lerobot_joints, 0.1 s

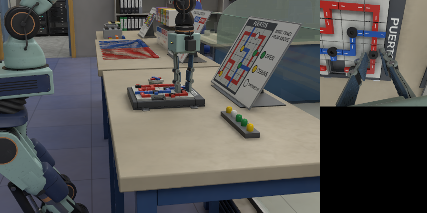R joints 2 41 -27 93 22 52 48, 525 -191 904, -1 1 -100, 100 7 -1, 31. Torso joints 350. Base. Camera -113 -1401 1217, 40 88 -27, 91 -41 0
{"j1.pos": 2.0, "j2.pos": 40.7, "j3.pos": -27.1, "j4.pos": 93.4, "j5.pos": 22.3, "j6.pos": 52.0, "j7.pos": 48.4, "grip.pos": 22, "t1.pos": 350.2, "forward.pos": 0.0, "left.pos": 0.0, "turn_left.pos": 0.0}

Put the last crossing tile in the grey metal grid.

{"j1.pos": 1.6, "j2.pos": 39.9, "j3.pos": -27.4, "j4.pos": 93.5, "j5.pos": 22.0, "j6.pos": 52.6, "j7.pos": 48.7, "grip.pos": 22, "t1.pos": 350.3, "forward.pos": 0.0, "left.pos": 0.1, "turn_left.pos": 0.0}
